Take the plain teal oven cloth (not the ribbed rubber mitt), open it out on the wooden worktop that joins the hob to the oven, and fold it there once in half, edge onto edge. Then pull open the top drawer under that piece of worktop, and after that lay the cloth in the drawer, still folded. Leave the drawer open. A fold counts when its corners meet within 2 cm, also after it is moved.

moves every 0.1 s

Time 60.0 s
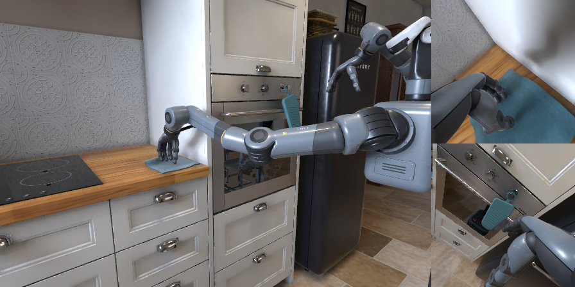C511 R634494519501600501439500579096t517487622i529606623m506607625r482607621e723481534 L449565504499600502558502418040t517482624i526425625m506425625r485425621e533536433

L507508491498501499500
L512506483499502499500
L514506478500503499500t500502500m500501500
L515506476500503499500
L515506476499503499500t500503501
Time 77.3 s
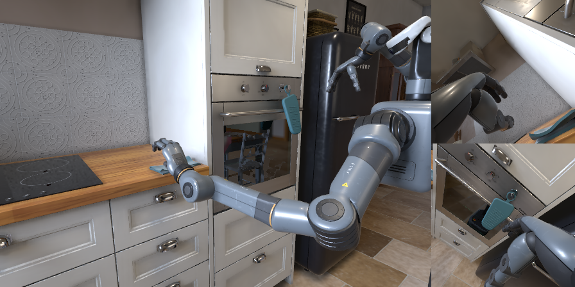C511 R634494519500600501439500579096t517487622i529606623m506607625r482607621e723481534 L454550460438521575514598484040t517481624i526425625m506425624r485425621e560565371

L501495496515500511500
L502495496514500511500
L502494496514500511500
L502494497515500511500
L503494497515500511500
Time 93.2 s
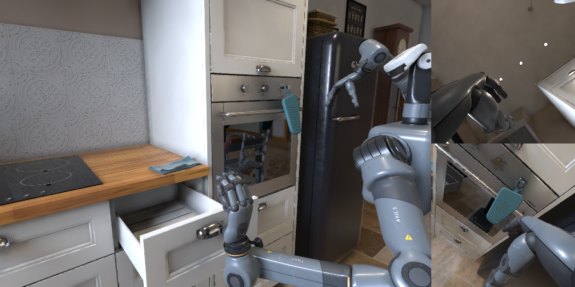C511 R634509519501600501439500579096t517487622i529606623m506607625r482607621e723497534 L504552400454436561461576552041t517482624i526425625m506425624r485424621e596588356

R500479500e500480500 L500480500e500479500
R500479500e500480500 L500479500e500480500
R500480500e501480500 L500480500e501480500
R500481500e501480500 L500480500e500479500
R500483500e502481500 L500483500e500480501
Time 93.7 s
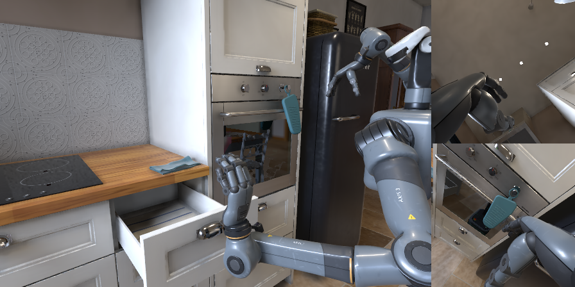C511 R634498519501600501439500579096t517487622i529606623m506607625r482607621e723486534 L504541400454436561461576552041t517482624i526425625m506425624r485424621e596577356

R500487500e503483500 L500487500e500483501
R500492500e502490500 L500492500e500489501
hold
hold
hold
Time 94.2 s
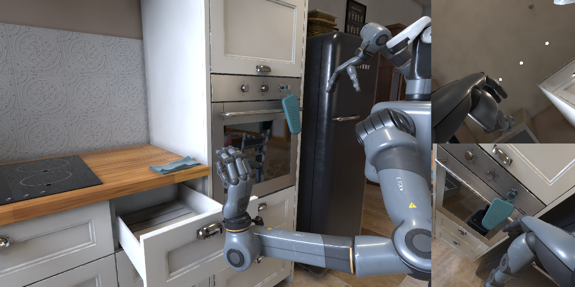C511 R634494519500600501439500579096t517487622i529606623m506607625r482607621e724481534 L504538400454436561461576552041t517482624i526425625m506425624r485424621e596572356

hold
L484496504495502494500
L467493509490504487500
L459492511489504484500
L458493512489504484500
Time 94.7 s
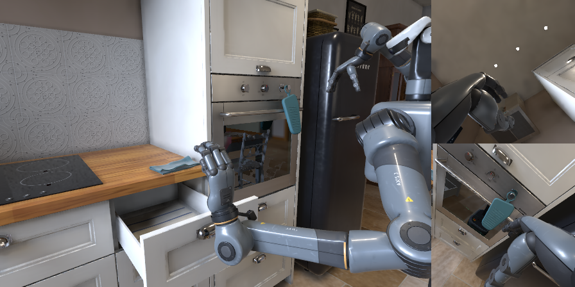C511 R634494519501600501439500579096t517487622i529606623m506607625r482607621e724481534 L490536404447453570478588543041t517482624i526425625m506425624r485424621e591568354

L458493514488504484500
L458494515488504484500e478478493
L456495516489504483500e475477495
L456497518489504483500e474477498
L455499520489503483500e472479502
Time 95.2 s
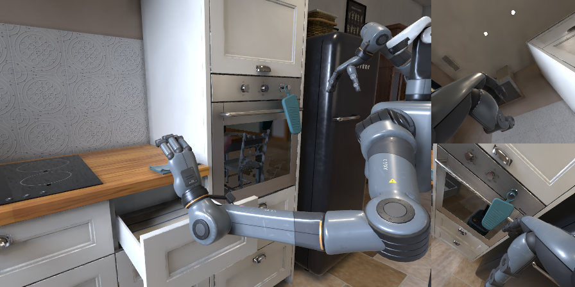C511 R634494519500600501439500579096t517487622i529606623m506607625r482607621e724481534 L467535412444485581508597524041t517482624i526425625m506425624r485424621e578557351

L455501523490503483500e470479506
L454503526490502483500
L454506528490502482500
L455509529490502482500
L456510531490501482500
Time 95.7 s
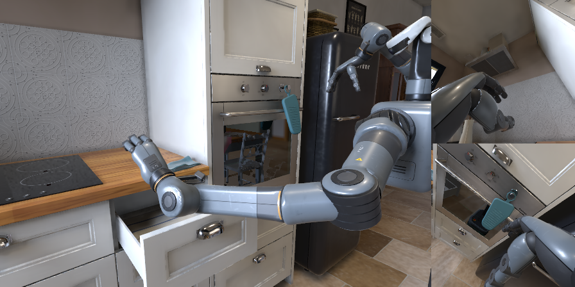C511 R634494519500600501439500579096t517487622i529606623m506607625r482607621e724481534 L443539426448517584539592506041t517482624i526425625m506425624r485424621e560546357

L460511532490500482500
L463512532491499481500
L467512531491498481500
L470513531490497482500
L475512529490496483500
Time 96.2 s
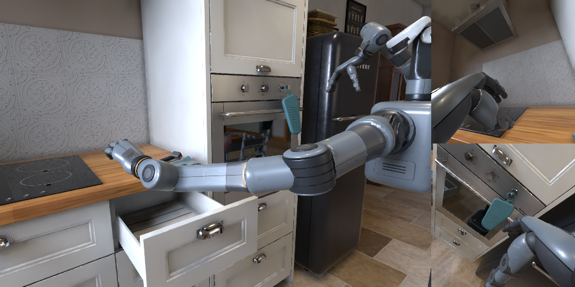C511 R634494519500600501439500579096t517487622i529606623m506607625r482607621e724481534 L425546442456546577566575494041t517482624i526425625m506425624r485424621e545536371

L478511529490495483500
L483511528490494483500
L487510527490493483500
L491509525491492483500
L495506524491492484500
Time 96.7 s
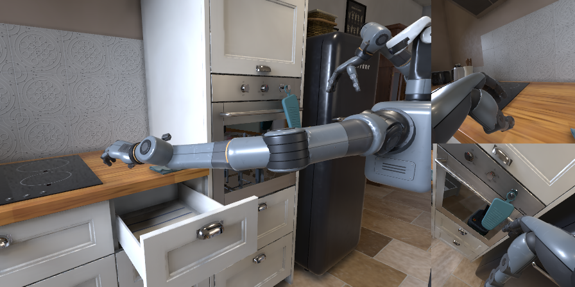C511 R634494519501600501439500579096t517487622i529606623m506607625r482607621e724481534 L418553454465570563587549494041t517482624i526425625m506425624r485424621e537528383

L499506523490492485500
L501504521490492486500
L503504520490491485500e493496524
L505502519490491485500
L508501518489491486500
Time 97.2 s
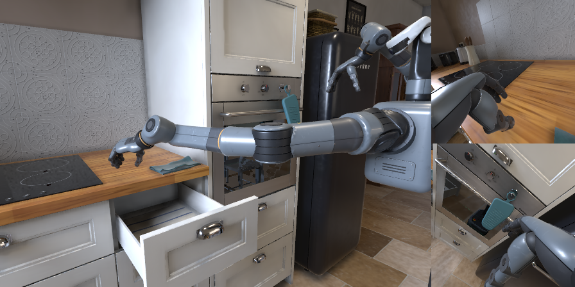C511 R634494519501600501439500579096t517487622i529606623m506607625r482607621e724481534 L419555464478587544597523503041t517482624i526425625m506425624r485424621e532527396

L511501516489491486500
L514501515489491486500
L516500515489490487500
L518499515489490487500
L519499515489490487500
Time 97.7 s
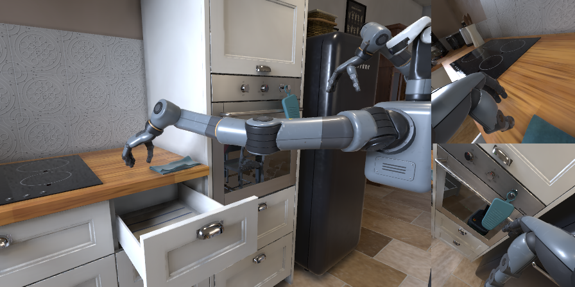C511 R634494519501600501439500579096t517487622i529606623m506607625r482607621e724481534 L427556471495597525598500520041t517482624i526425625m506425624r485424621e530525412

L521499514489490488500
L523499513488489488500
L525499513488489488500
L525499512489490489500
L516499508493493493500
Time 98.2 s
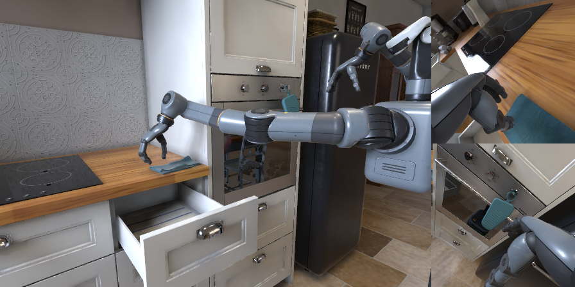C511 R634494519501600501439500579096t517487622i529606623m506607625r482607621e724481534 L440555478512599507591486540041t517482624i526425625m506425624r485424621e531521432

L506500502
hold
hold
L500500500
hold
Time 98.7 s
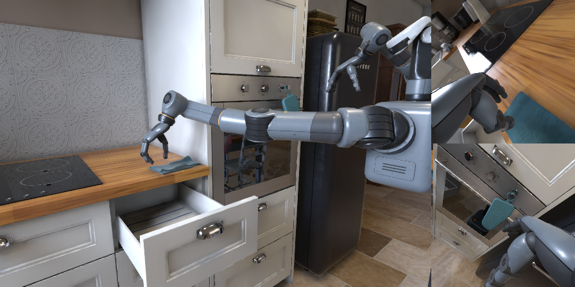C511 R634494519501600501439500579096t517487622i529606623m506607625r482607621e724481534 L441555478513599506590486541041t517482624i526425625m506425624r485424621e532521435

L499504501
L497511500
L496517501500499499500
L497518501
L498516501500499499500
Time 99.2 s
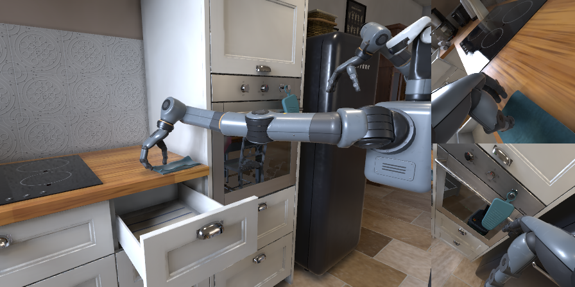C511 R634494519501600501439500579096t517487622i529606623m506607625r482607621e724481534 L439562478514599506589485542041t517482624i526425625m506425624r485424621e533522438

L498513500
L499511500
L500510500
L500511500i500499500
L500511500500500499500
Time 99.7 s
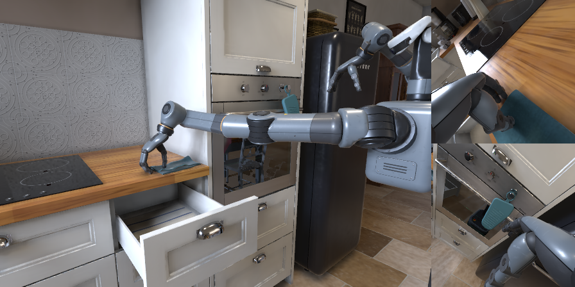C511 R635494518500600501439500579096t517487622i529606623m506607625r482607621e724481534 L439565478513599506589486542040t517482624i526426624m506426624r485424621e534524440

hold
Li500498501
Li500497501m500498501
Lt500494500i500503501m500504501r500505500
hold
Li500504500
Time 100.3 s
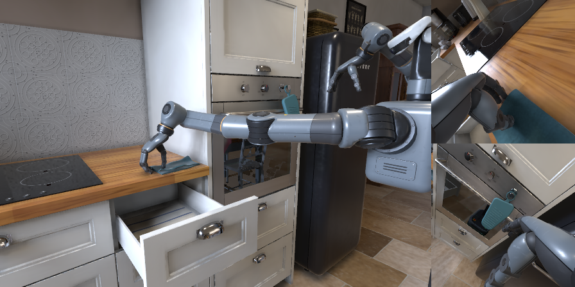C511 R635494519500600501439500579096t517487622i529606623m506607625r482607621e724481534 L438565478512599507590486542034t517479624i526428625m506428625r485428621e533524439

Lt500495500i500505500m500505500r500505500
Lt500495500m500505500
Lt500495500m500505500r500505500
Lt500495500i500505500m500505500r500505500
Lt500495500m500506500r500505500
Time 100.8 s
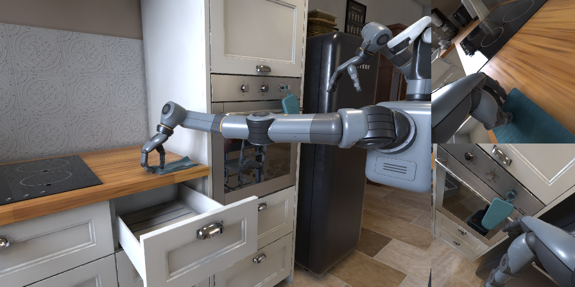C511 R635494518500600501439500579096t517487622i529606623m506607625r482607621e724481534 L438565478512599507589486542024t517473624i526430625m506435625r486434621e533524439

Lt500494500m500506500r500505500
Lt500494499i500505500m500506499r500505500
Lt500493499m500506499r500505500
Lt500493499i500504500m500506499r500505500
Li500504500r500505500
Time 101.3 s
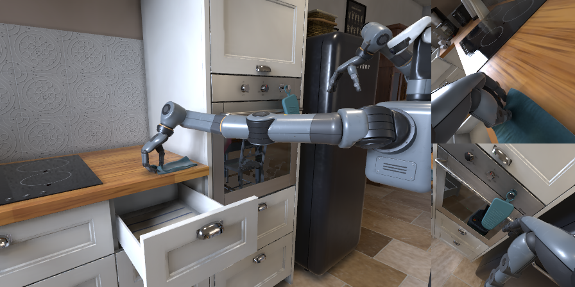C511 R635494518500600501439500579096t517487622i529606623m506607625r482607621e724481534 L438565478512599507589486542015t517469624i525434624m506442625r486441621e533524440

Lt500499499i500504500m500505500r500505500
Li500504500m500506500r500505500
Li500504500r500505500
Li500504500m500507499r500505500
Lt499499500i500504500m500507499r500505500
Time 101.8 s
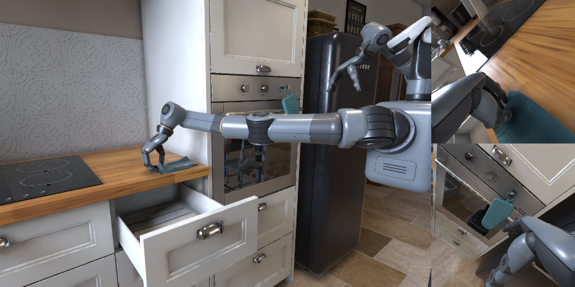C511 R634494518500600501439500579096t517487622i529606623m506607625r482607621e724481534 L439565478513599507589485542009t518469623i525440624m506447626r487449621e533524440

Li500504500
Lt499500500i500504500
Li500504500
Li500505500
Li500505500
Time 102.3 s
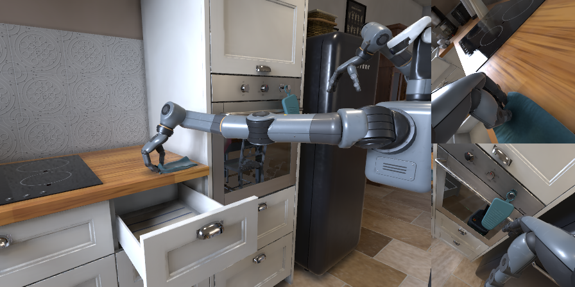C511 R634494519500600501439500579096t517487622i529606623m506607625r482607621e724481534 L439565478513599507589485542006t518469624i524445625m506451626r487453621e533524440

Li500505500
Li499506499
Lt499497499i500503499
Lt500492499i500503499m500504498
Lt500488498i500505498m500504498
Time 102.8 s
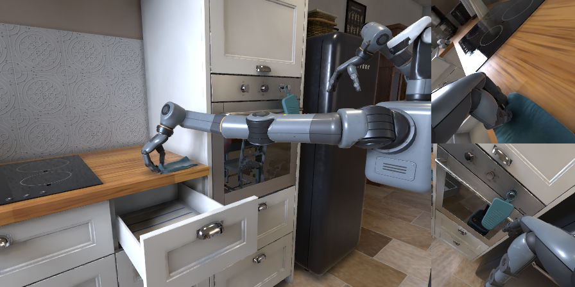C511 R634494519500600501439500579096t517487622i529606623m506607625r482607621e724481534 L439566478514599507589485542004t518470624i524448625m506451626r487453621e534524440

Lt500487497i500506497m500505497
Lt500487496i499507497
hold
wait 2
L500499500
L501491500499500500500
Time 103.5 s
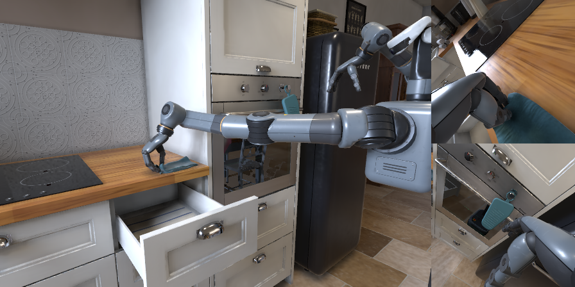C511 R634494519500600501439500579096t517487622i529606623m506607625r482607621e724481534 L439565478514599507589484542003t517468623i524448625m506450626r487453621e533524440

L501485499499500501500
L502482499
L502487499500500501500
hold
hold
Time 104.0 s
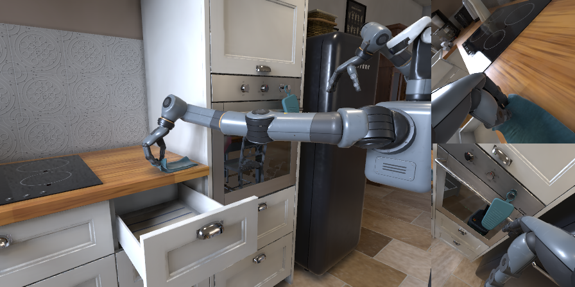C511 R634494519500600501439500579096t517487622i529606623m506607625r482607621e724481534 L440559478513599506589486543003t517468623i524448625m506450626r487453621e533522437

hold
hold
hold
L502490498
L504480496500500501500
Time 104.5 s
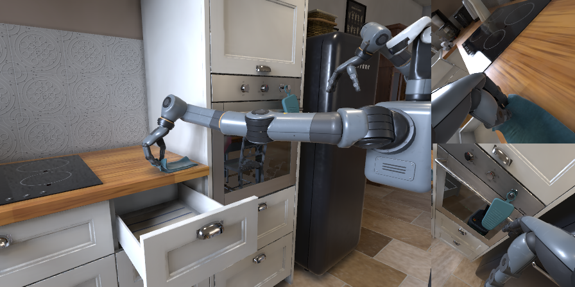C511 R634494519501600501439500579096t517487622i529606623m506607625r482607621e724481534 L440558478513599506589486543003t517468623i524448625m506450626r487453621e532522437

L505475495e495491484
L505476494e497490488
L504476495499500500500e500491493
L504478496499500501500e499490493
L502485498e500494495
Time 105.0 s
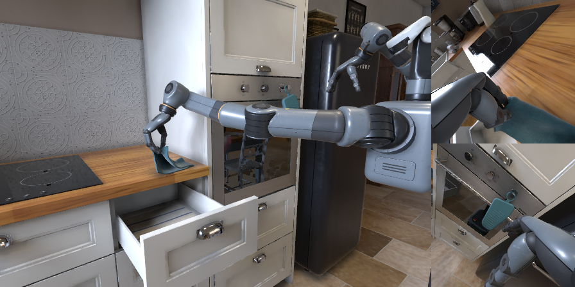C511 R634494519501600501439500579096t517487622i529606623m506607625r482607621e724481534 L442545475511599505590488543003t517468623i524448625m506450626r487453621e531517431

hold
hold
L500501500
hold
L500501500
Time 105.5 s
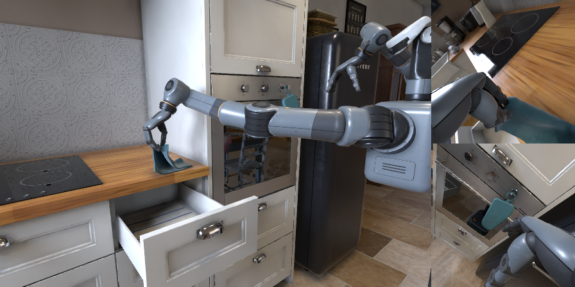C511 R634494519501600501439500579096t517487622i529606623m506607625r482607621e724481534 L442544475511599505590488543003t517468623i524448625m506450626r487453621e531516430

L496508498
L492517495
L491521495499500501500
L492521495
L494518496500500502500
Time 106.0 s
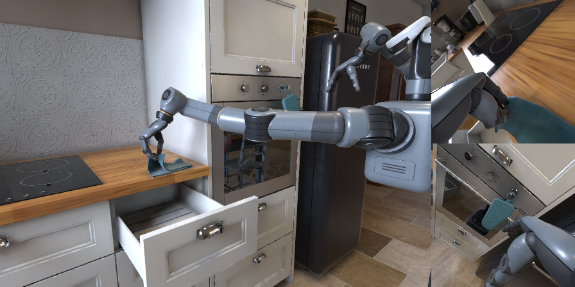C511 R634494519501600501439500579096t517487622i529606623m506607625r482607621e724481534 L439553473510599504590489543003t517468623i524448625m506450626r487453621e531519431

L495517496
L496515497
L496515498
L496516499500500501500
L497515498
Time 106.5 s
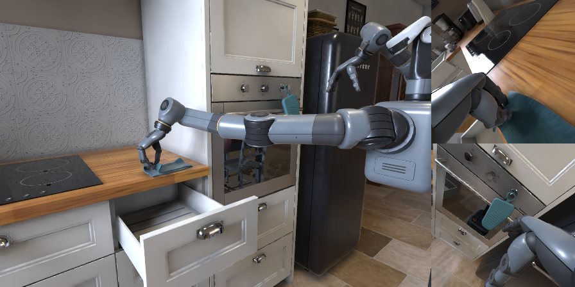C511 R634494519501600501439500579096t517487622i529606623m506607625r482607621e724481534 L436562471508600504590491543003t517468623i524448625m506450626r487453621e531523430

L499509498
hold
L500499500
hold
hold
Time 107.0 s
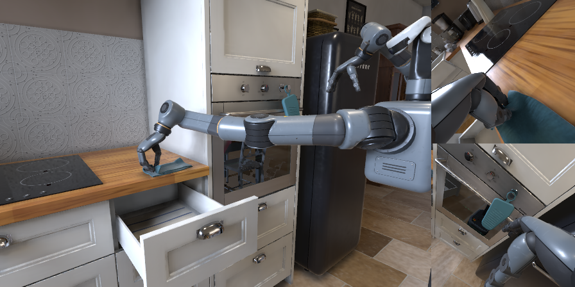C511 R634494519501600501439500579096t517487622i529606623m506607625r482607621e724481534 L436563471508600504590491543003t517468623i524448625m506450626r487453621e531524430

L500500500
Lt500488497m500505497r500499500
L500499499t500496499i500497500m500496499r499491502
L499498499t499512501i502480502m500481501r498476502
L499498499t499523500i503469501m500470501r497469501
L499497500t499524500i502475500m500470499
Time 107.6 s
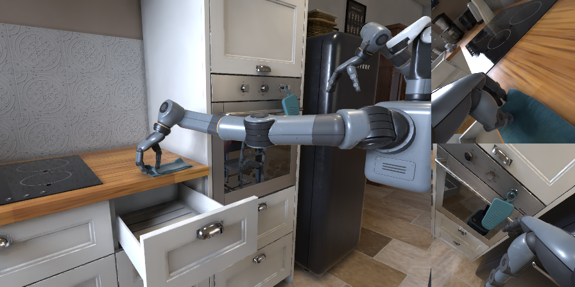C511 R634494519501600501439500579096t517487622i529606623m506607625r482607621e724481534 L436562471508600504590491543038t517481624i526426626m506428627r485427623e531524430

L499495500500499500500i502483498m500481498r499488498
L500494501500498499500t500506500r499491498
L501493502500498499500
L501493503500498499500
L500495501
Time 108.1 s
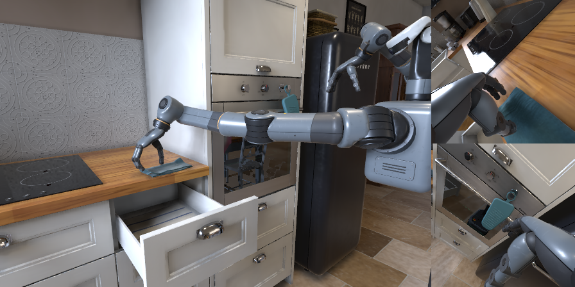C511 R634494519501600501439500579096t517487622i529606623m506607625r482607621e724481534 L436559471510599505588489546060t516492624i527415624m506415625r484415621e532522435

hold
hold
hold
L499504499503495500500t500496500i499505500m500505500r500505500
L497507498506489499500
L497508498508487499500t500495500i499505500m500505500r500505500
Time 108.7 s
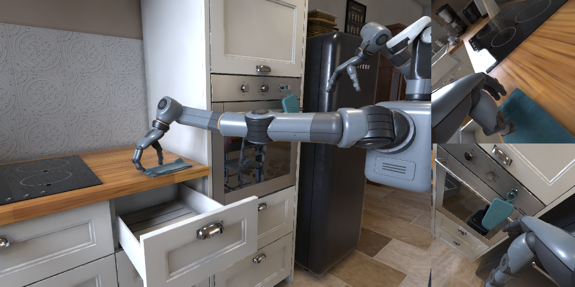C511 R634494519501600501439500579096t517487622i529606623m506607625r482607621e724481534 L435560471509599510584487552055t516489624i527419624m506418625r484418621e533522438

L498507498507488499500t500496500i500504500m500505500r500504500
L498507498504493499500t500496500i500503500r500503500
L499507499t500501500i500501500m500501500
L500508500t501496500i500503500m500501500
L500508500t500499500i500501500
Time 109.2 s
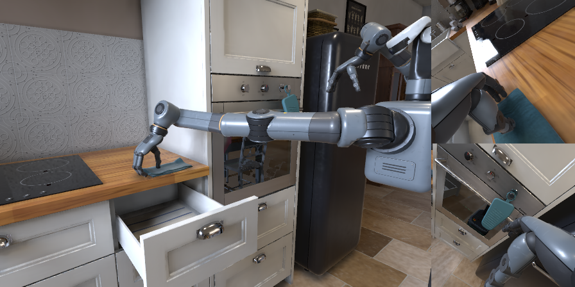C511 R634494519501600501439500579096t517487622i529606623m506607625r482607621e724481534 L434564471509598518578482560047t517486624i526422624m506423624r485422621e534522441

L500506500t500497499i500501500m500501500r500505500
Lt500499500m500499501r500501500
hold
Lr500498500
Lt500497500i500502500m500501501r500503500
L502505502500500500500t500495500i500504500m500503501r500505500
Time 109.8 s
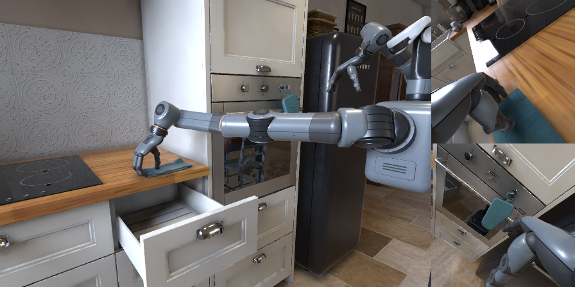C511 R634494519500600501439500579096t517487622i529606623m506607625r482607621e724481534 L434564470508598517578483560043t517483624i526424624m506424624r485423621e534523441

L504505503500501500500t500495500
L504504503t500495500i500504500m500503501r500505500
L503504502502502498500t500495500i500504500m500503501r500505500
L503504503502502497500t500495500i500504500m500503501r500505500
L503504503503502497500t500495500i500504500m500503501r500505500
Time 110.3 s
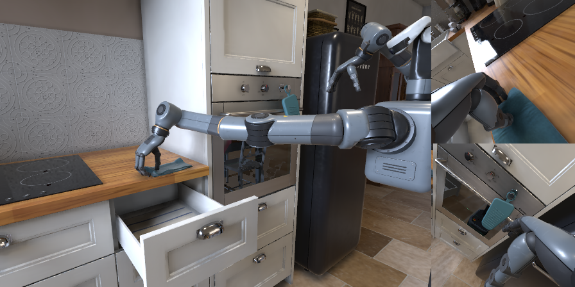C511 R634494519500600501439500579096t517487622i529606623m506607625r482607621e724481534 L435565471509598518580482558030t517476624i526430624m506430624r486432621e532524435

L503504504503502497500t500495500i500504500m500503501r500505500
L503504503503502497500t500495500i500504500m500503501r500505500
L503504503503502497500t500495500i500504500m500503501r500505500
L502504502502502497500t500494499i500504500m500503501r500505500
Lt500494499i500504500m500503501r500505500
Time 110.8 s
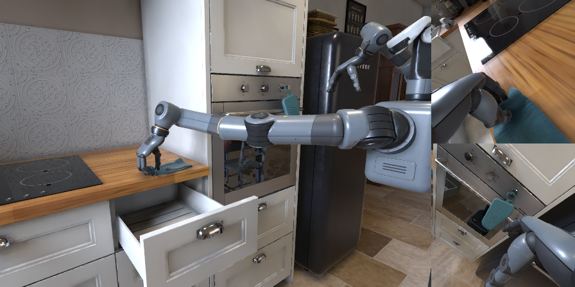C511 R634494519500600501439500579096t517487622i529606623m506607625r482607621e724481534 L437565472514597522581476554017t517469624i525436624m506436624r486439621e532524435

L501503502501500499500t500494500i500504501m500503501r500505500
L501503502i500504500m500503501r500505500
Lt500496500i500505500m500504501r500505500
Lt500494500i499506500m500504501r500505500
Lt500493499m500504500r500505500
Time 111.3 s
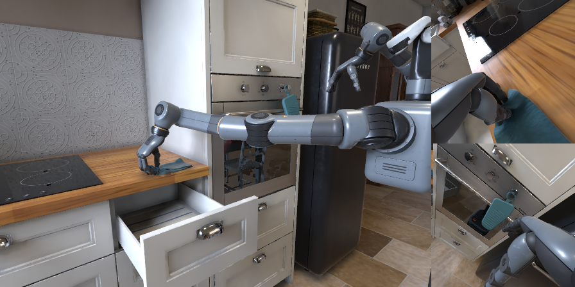C511 R634494519500600501439500579096t517487622i529606623m506607625r482607621e724481534 L437565473514596523580476554007t517465624i525441625m506442624r487446621e532524434

Lt500492499i499506500m500505500r500506500
Lt500496499i499508499m500506500
hold
Li500503498m500507499
Lm500507499
